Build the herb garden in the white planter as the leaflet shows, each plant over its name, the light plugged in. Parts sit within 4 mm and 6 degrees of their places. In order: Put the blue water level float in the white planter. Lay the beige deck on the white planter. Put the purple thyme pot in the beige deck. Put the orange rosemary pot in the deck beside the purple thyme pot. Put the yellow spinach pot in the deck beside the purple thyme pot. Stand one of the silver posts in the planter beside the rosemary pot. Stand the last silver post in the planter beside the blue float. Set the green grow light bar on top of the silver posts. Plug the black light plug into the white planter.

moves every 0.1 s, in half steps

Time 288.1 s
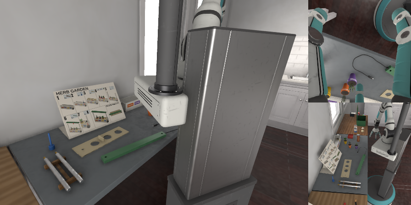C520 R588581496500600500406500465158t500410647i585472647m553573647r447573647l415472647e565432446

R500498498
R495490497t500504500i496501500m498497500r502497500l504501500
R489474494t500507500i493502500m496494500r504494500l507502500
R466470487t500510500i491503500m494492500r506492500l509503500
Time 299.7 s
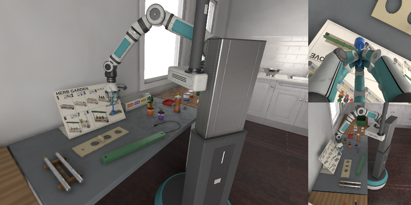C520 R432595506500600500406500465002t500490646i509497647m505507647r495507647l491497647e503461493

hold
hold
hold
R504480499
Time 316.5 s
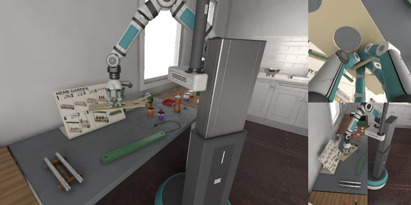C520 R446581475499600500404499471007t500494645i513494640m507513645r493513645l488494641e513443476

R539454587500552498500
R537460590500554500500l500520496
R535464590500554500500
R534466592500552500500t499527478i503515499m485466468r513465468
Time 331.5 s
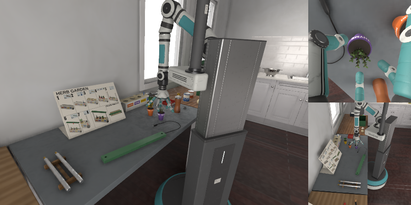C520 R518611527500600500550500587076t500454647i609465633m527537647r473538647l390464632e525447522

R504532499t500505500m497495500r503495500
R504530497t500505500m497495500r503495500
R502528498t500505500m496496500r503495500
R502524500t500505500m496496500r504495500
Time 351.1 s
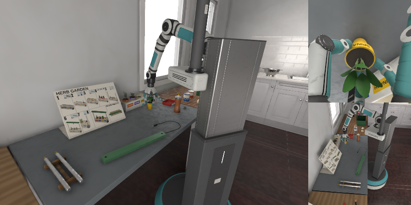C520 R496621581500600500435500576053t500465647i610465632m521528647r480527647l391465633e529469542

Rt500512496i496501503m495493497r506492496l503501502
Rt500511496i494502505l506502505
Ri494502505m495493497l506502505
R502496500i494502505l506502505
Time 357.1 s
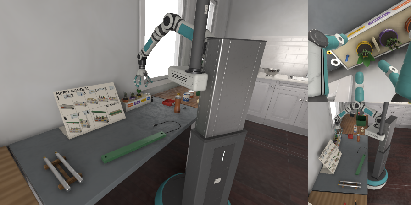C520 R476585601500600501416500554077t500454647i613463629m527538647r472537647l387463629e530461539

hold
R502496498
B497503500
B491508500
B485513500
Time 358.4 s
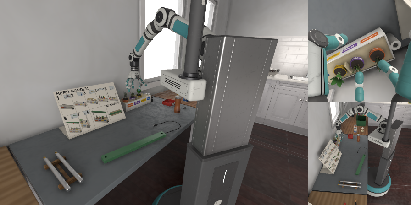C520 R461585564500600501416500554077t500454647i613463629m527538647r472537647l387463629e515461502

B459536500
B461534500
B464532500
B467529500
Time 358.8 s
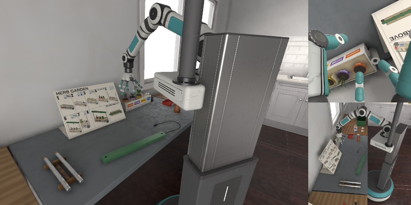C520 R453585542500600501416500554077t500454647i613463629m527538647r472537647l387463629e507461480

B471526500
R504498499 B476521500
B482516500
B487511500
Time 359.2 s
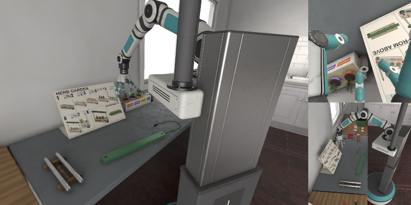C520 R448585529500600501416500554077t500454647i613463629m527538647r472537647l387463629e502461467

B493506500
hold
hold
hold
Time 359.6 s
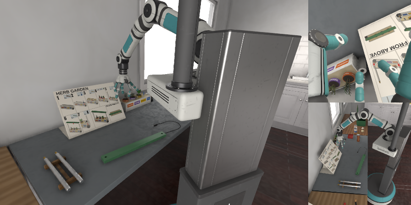C520 R448585527500600501416500554077t500454647i613463629m527538647r472537647l387463629e501461464

hold
hold
R501482492t500503500m498497500r502497500
R498468484500504500500t500507500m496494500r504495500
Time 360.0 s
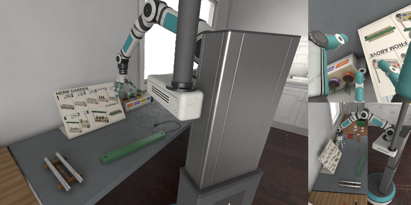C520 R448585526500600501416500554077t500454647i613463629m527538647r473537647l387463629e501460464

R486472458500514500500m496495500r506492500
R473486429500524500500t500505500m497496500r503496500
R465498412500530500500t500505500m497496500r503496500
R464506404500534500500t500503499i499500501m498497499r501499499l501500500
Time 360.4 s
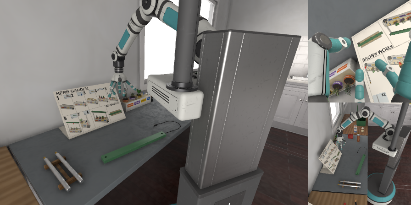C520 R441581513500600501426500567061t500462646i613463629m523531647r478531647l387464629e499454457

R463512400500536500500t500501500i501500500m499499500r501499500l501500500
R463512400498534500500t500501500m499499500
R463514402498532500500t500504499i498501502m498497499r502497499l501500501
R463516402500532502500t500500501i499500501m500499500r501500500l499500499
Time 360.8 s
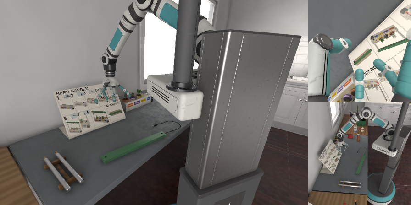C520 R434584494501600501443500582057t500464646i613463629m522530646r478530646l388464630e493452447

R461516403500532502500t500503499i498500502m498497499r502497499l500500501
R461516403498532500500t500498501i501500499m500501501r500501501l499500499
R463518402498532500500
R463518402500532502500i501500499r499501501
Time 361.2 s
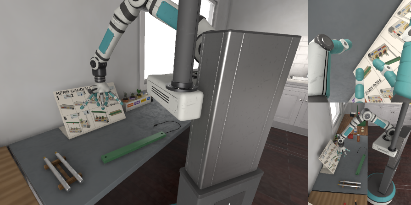C520 R423588470501600501468500595055t500465647i611464631m521529647r479529646l388464630e487452437

R463518402500532502500i503499497
R463518402498532500500i503499497
R461518403498532500500
R461518403498532502500
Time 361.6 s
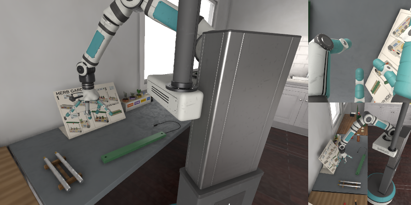C520 R414593448501600500492500600056t500464647i612464630m521529647r479529647l388464629e480455427

R463520402500532502500
R463520402500532500500
R463522402498534500500
R464522404498534502500
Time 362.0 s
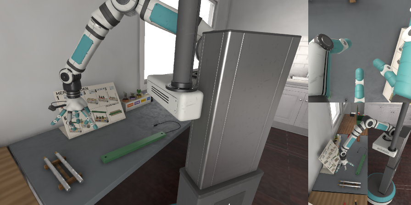C520 R405598427501600500517500599056t500464647i612464630m521529647r479529647l388464629e475461416

R464522404500534502500
R463522402500536502500
R462526405498538500500
R464530408498538500500
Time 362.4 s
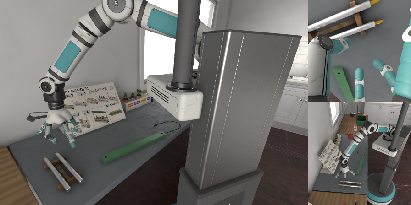C520 R396604406501600500544500590056t500464647i612464630m521529647r479529647l388464629e470470405

R468534418500536502500
R474536431500534502500
R485536456498522502500
R495532482498508502500
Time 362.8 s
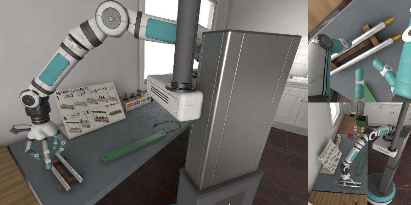C520 R390612391500600500563500577056t500464647i612464630m521529647r479529647l388464629e467482397

R501518496
R502504500500500500500
hold
hold
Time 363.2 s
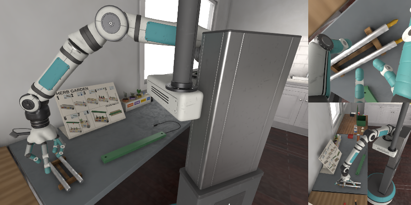C520 R389615390500600500564500577056t500464647i612464630m521529647r479529647l388464629e466484397

hold
hold
R502498502
R503498504
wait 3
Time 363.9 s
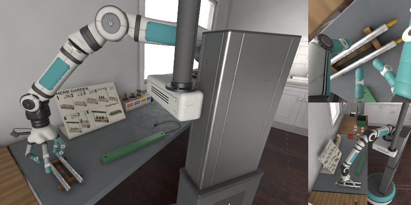C520 R389615391500600500564500577056t500464647i612464630m521529647r479529647l388464629e466484397

R504512499t500504500i501499499m498496500r502497500
R504526499t500506500m497495500r503496500
R502536502t500506500r503496500
R500540502t500506500i501500499m497495500r503495500
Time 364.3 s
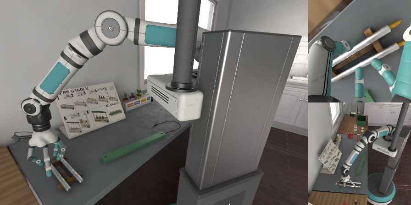C520 R390619391500600500564500577048t500468647i612463630m519526647r481526647l388464629e466489397

R502538502t500506500m497495500r503495500
R502532500t500506500m497495500r503495500
R502526500t500506500m496495500r504495500
R504522499t500506500m496495500r504495500
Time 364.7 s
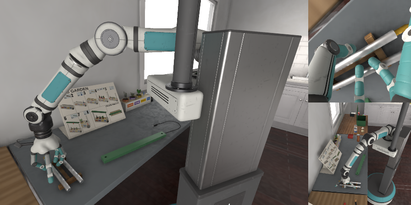C520 R389627391500600500564500577035t500476647i611464631m515521647r484521647l388464629e465496397

Rt500506500m496495500r504495500
R502502500t500506500m496495500r504495500
Rt500506499m496495499r504495499
Rt500506499m496495499r504495499
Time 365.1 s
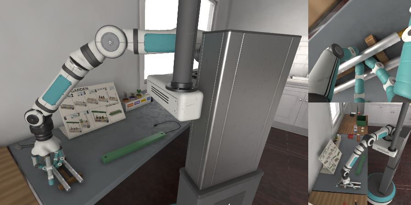C520 R390630391500600500564500577018t500484647i611464631m510514647r489514647l388464629e465498397

Rt500501500m499499500r504495500
Rt500506497i501500499m497495497r503495497l500500501
Rt500518489i499500501m491486490r509487490l502500502
Rt500528480i496501503m485479483r513480483l506502505
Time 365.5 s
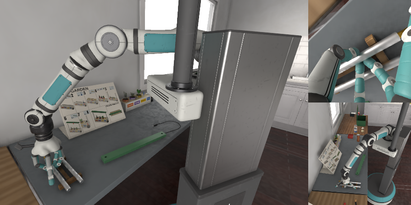C520 R390630391500600500564500577013t500485647i610464632m508512646r492512646l387464629e465498397

Rt500529477i494502505m485478482r514479482l506502505
Rt500529478i494502505m487478483r512479483l506502505
Ri494502505r512478483l506502505
Ri494502505l506502505
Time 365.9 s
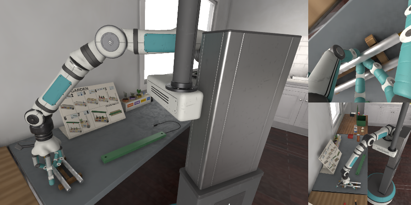C520 R390630391500600500564500577011t500487646i604466637m507512645r493512645l395466636e465498397

R502494500i496501503m488477483l506502504
R502484500r511478483l506502504
R505470503500502500500m489477483l507502504
R515458520500504498500l507502504
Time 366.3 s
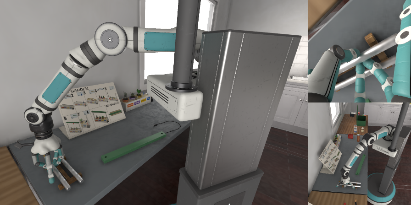C520 R390627391500600500564500577011t500487646i600467640m507512645r493512645l402468641e465494397

R524452541499506496500r511477483l507502504
R533450562499506496500
R538450577502504498500m490477483r510477483l504501502
R537452586505500503500
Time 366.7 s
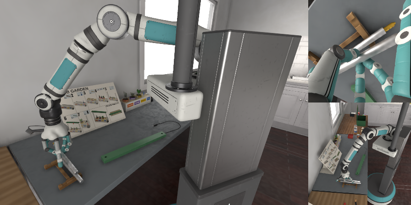C520 R395618401502600500567499574011t500487646i600467640m507512645r493512645l409470644e467480404

R535458590505498507500
R536462594506496511500
R534466594508494513500
R534468594508492515500m491476483r509476483
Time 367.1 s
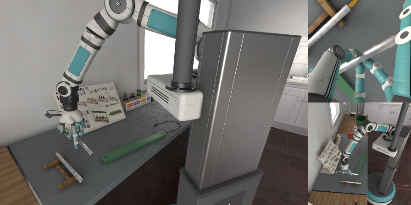C520 R403609422495600504566501575011t500487646i600467640m507512645r493512645l410471645e472466414

R534468594508490515500
R534470594511490517500
R536472594511492519500
R536472596511492519500
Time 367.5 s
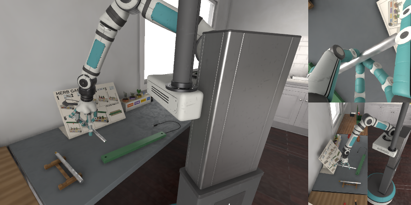C520 R410602446480597511559504580011t500487646i600467640m507512645r493512645l410471645e479457424

R534472596511490519500
R534474596513490518500t500529478m492476484r508476483
R534474596513492520500
R532474594513494520500
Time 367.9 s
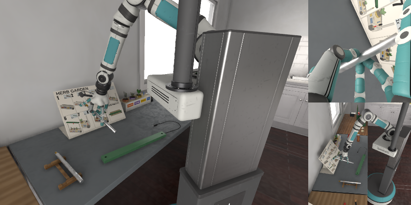C520 R417598465467593516553504584011t500487646i600467640m507512645r493512645l410471645e486451435

R532470596515494522500
R533470598515494522500
R533470600517494522500
R533470598517496522500m493476484r507476483
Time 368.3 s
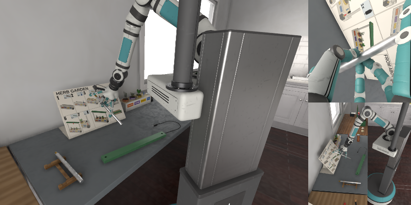C520 R424591489449582525548503588011t500487646i600467640m507512645r493512645l410471645e494449446

R532470596517496522500
R532470592520496523500
R532470592520498523500
R532468592522498523500
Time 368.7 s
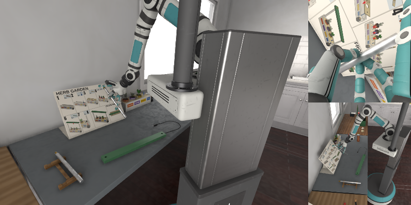C520 R430584510435568534545498589011t500487646i600467640m507512645r493511645l410471645e502450456

R532466594522498525500m494476485r506476484
R532464592522496525500
R530462593522496527500
R528462593523498531500
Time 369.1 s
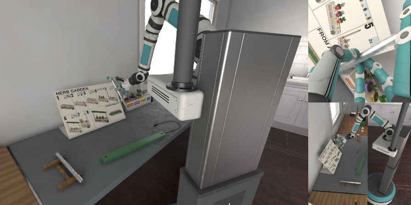C520 R435577529425551541544492590011t500486646i600467640m507512645r493511645l410471645e511455467

R524462594523496533500
R514462595522494539500
R502466593519494544500t500529477m495476485
R484484581510494541500
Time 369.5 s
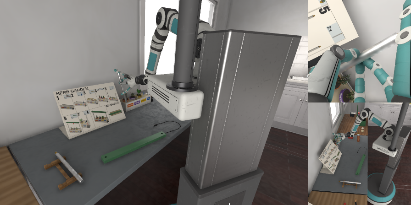C520 R438568553412517544543490590011t500486646i600467640m507511645r493511645l410471645e517469478

R469500567501492536500
R470512541496494525500m496476485r505476484
R481518519494498513500
R491510505
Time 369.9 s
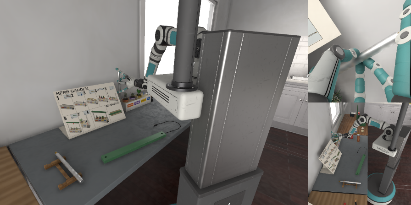C520 R433569563408501540540499592011t500486646i600467640m508511645r493511645l410471645e516487483

R500502500498500502500
hold
Rt500530477m496476486r504476485
hold
R500500498
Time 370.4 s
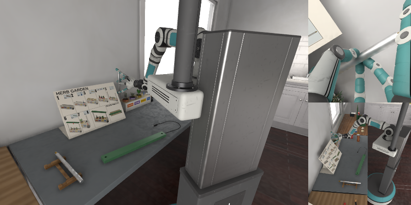C520 R432570563408500540540500592011t500486646i600467640m508511646r493511645l410471645e516488483

R498504498
R498508498
R500510498
R502508498
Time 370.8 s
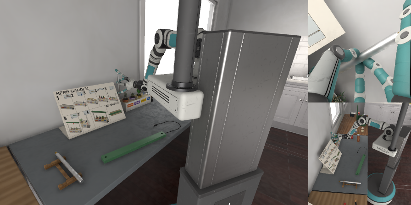C520 R431572563408500540540500592011t500486646i600467640m508511646r493511645l410471645e515490483

R502506500t500530476m497476486r503476485
R502506500
R502508498
R504510497
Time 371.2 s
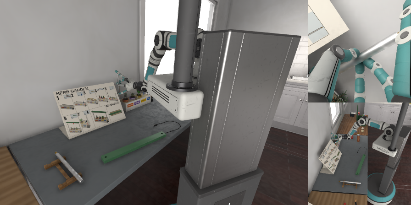C520 R431574564408500540540500592011t500486646i600467640m508511646r493511645l410471645e515492483

R504508497
R504508499
R502508500m498476486r502476486
R502508500
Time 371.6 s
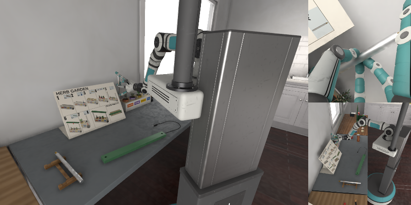C520 R431577564408500540540500592011t500486646i600467640m508511646r493511645l410471645e515495484

R502508498
R504508497
R504506497
R504506499
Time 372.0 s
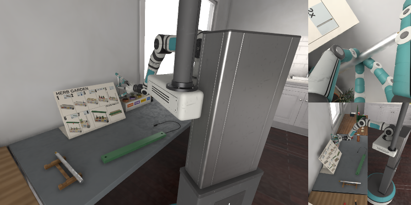C520 R431579563408500540540500592011t500486646i600467640m508511646r493511645l410471645e515497484

R502508500
R502510500m499476487r501476486
R502508498
R504506497
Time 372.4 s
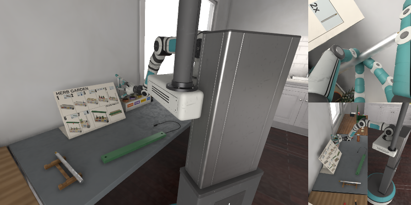C520 R431582564408500540540500592011t500486646i600467640m508511646r492511645l410471645e515500484

R504508497
R504508499
R502508500
R502508498
